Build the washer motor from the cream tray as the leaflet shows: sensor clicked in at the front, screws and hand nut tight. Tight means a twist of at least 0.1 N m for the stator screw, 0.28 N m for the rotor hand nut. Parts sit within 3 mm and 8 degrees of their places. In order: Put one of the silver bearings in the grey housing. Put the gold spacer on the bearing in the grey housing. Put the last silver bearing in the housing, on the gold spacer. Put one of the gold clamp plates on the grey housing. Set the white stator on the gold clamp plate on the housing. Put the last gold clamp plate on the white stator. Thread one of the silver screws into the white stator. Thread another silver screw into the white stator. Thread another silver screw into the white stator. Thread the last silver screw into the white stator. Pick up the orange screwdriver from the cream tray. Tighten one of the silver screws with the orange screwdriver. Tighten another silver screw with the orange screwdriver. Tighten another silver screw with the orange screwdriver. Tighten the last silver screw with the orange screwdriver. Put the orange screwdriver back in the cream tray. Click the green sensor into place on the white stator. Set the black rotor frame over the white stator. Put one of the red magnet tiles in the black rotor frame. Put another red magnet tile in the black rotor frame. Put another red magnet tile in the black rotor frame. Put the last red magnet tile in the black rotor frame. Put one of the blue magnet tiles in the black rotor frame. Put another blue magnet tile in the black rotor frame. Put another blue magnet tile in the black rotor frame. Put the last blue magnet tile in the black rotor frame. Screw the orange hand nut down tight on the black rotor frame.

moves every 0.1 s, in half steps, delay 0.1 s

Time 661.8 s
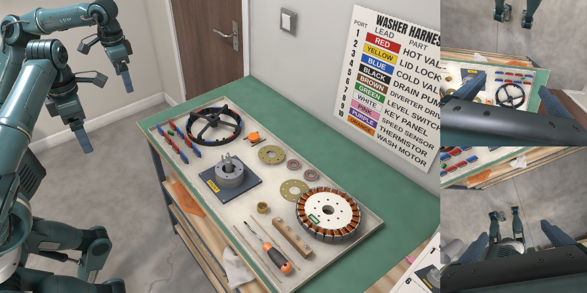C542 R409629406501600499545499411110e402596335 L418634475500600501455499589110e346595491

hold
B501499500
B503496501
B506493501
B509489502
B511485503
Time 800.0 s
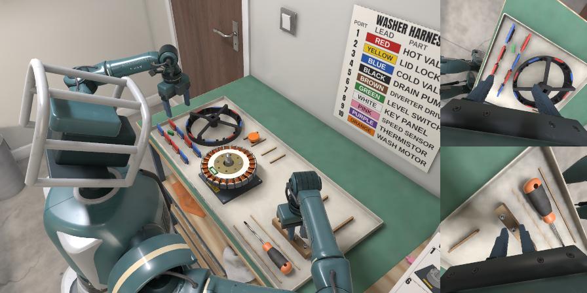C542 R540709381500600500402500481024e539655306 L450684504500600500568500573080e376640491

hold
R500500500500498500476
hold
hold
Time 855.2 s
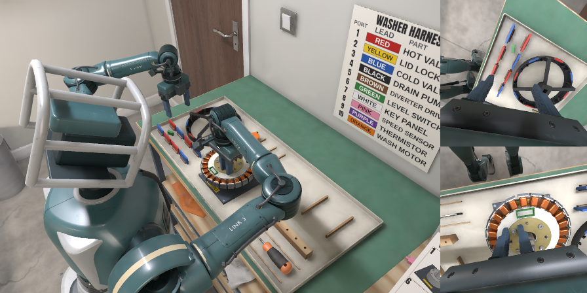C542 R493698437499600499431500573019e525649370 L450684504500600500568500573080e376640491

R499500502502380501500
R500500500503378499500
R500500500502378501500
R500500500502380501500
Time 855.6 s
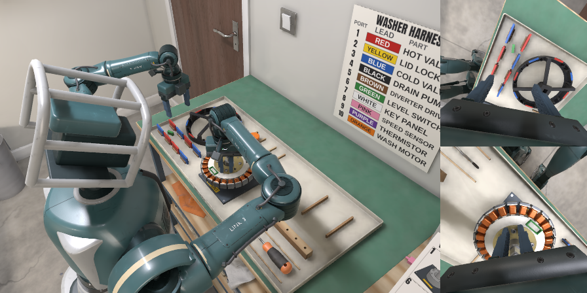C542 R493698437500600500400500492019e524650370 L450684504500600500568500573080e376640491

R500500500502380501500
R501500498502378501500
R501500498502380501500
R500500500502380501500
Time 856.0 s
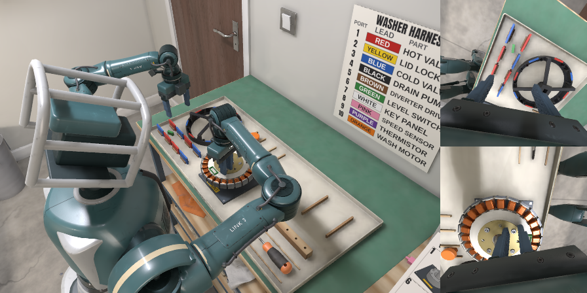C542 R493698437500600499443499418019e524651370 L450684504500600500568500573080e376640491

R500500500502378501500
R500500500502378501500
R500500500502380501500
R500500500502380501500
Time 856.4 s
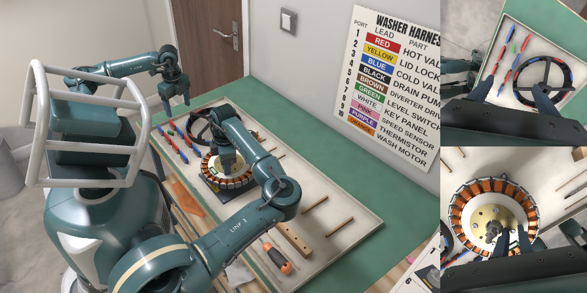C542 R493698437500600499528499404019e524651370 L450684504500600500568500573080e376640491

R500500500503380499500
R500500500503378499500
R500500500500378500500
R500500500500378500500
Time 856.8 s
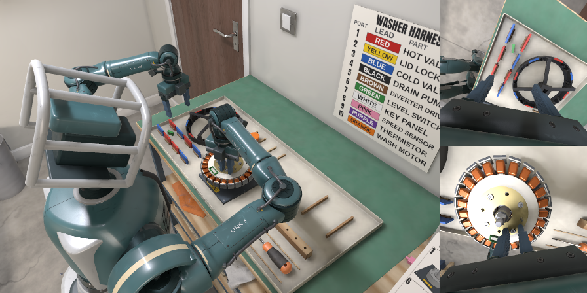C542 R493698437500600500592500462019e525652370 L450684504500600500568500573080e376640491

R500500500502388501500
R500500500502430501500
R500500500500474500500
hold
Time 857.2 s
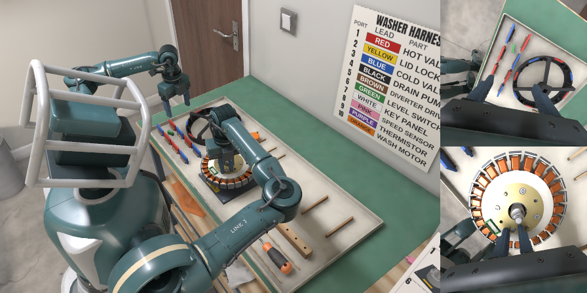C542 R493698437500600500597500525019e525652370 L450684504500600500568500573080e376640491

hold
R500500500500500500482
hold
hold
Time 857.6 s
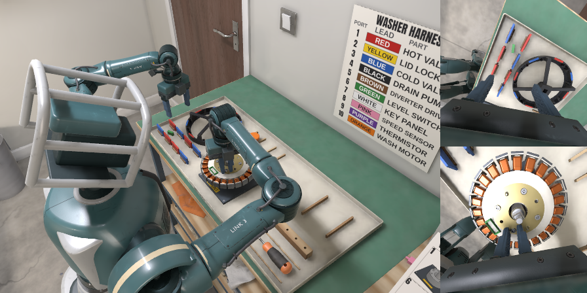C542 R493698437500600500597500525011e524652370 L450684504500600500568500573080e376640491

hold
R500500500500508500500
R500500500500546500500
R500500500498588499500
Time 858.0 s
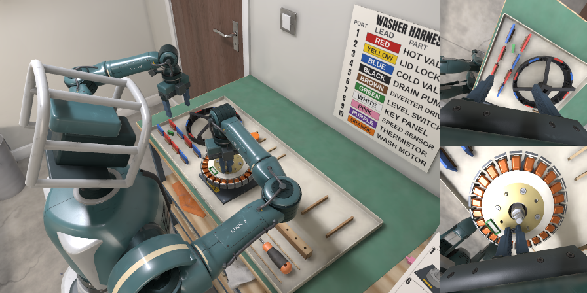C542 R493698437500600500598500520010e524652370 L450684504500600500568500573080e376640491

R500500500498608499500
R500500500498612499500
R500500500500612500500
R500500500500612500500
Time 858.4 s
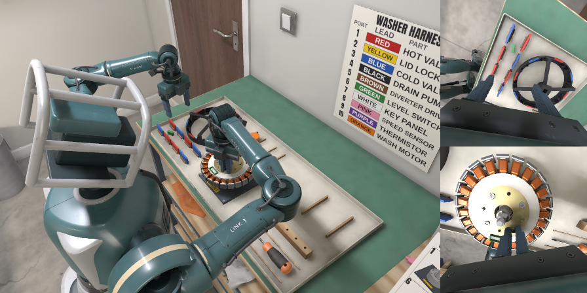C542 R493698437500600500583500445010e524651370 L450684504500600500568500573080e376640491

R501500498498612499500
R501500498498612499500
R501500498497614501500
R501500498497612501500e499504502
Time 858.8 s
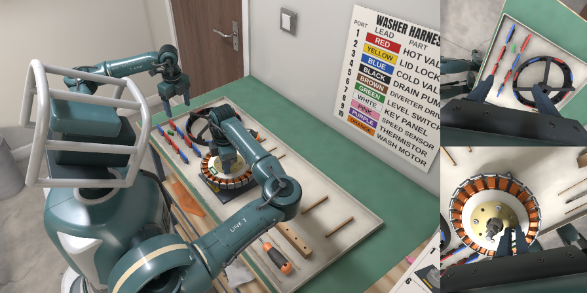C542 R493698437500600500516500401010e525651370 L450684504500600500568500573080e376640491

R501500498498612499500
R501500498498612499500
R501500498498614499500
R501500498497612501500
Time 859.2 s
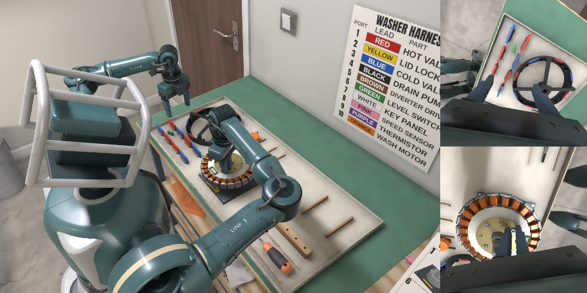C542 R493698437500600501438501421010e525651370 L450684504500600500568500573080e376640491

R501500498497612501500
R501500498497612501500
R501500498497612501500
R499500497497614501500
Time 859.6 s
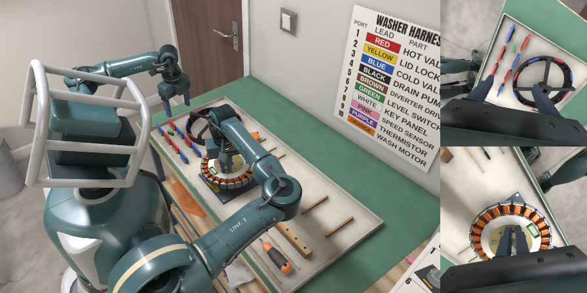C542 R493698437500600501400500492010e525650370 L450684504500600500568500573080e376640491

R499500497497614501500
R499500497497612501500
R499500497497612501500e499506502
R498500499497612501500
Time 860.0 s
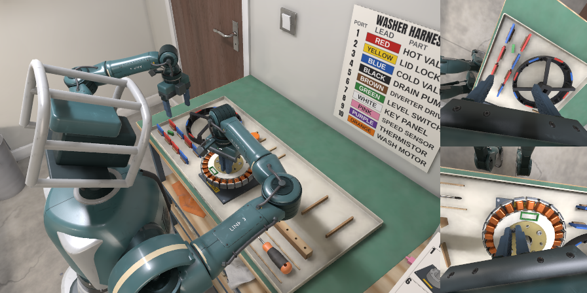C542 R493698437500600501426500568010e525649369 L450684504500600500568500573080e376640491

R498500499497614501500
R498502499497614501500
R500502500497614501500
R500502500497612501500
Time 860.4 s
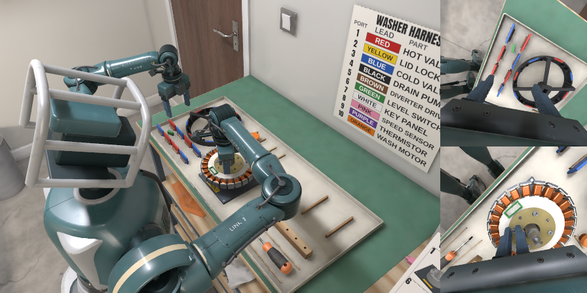C542 R493698437501600500501500600010e524649370 L450684504500600500568500573080e376640491

R500502500497612501500
R500502500497606501500
R500502500497568501500
hold
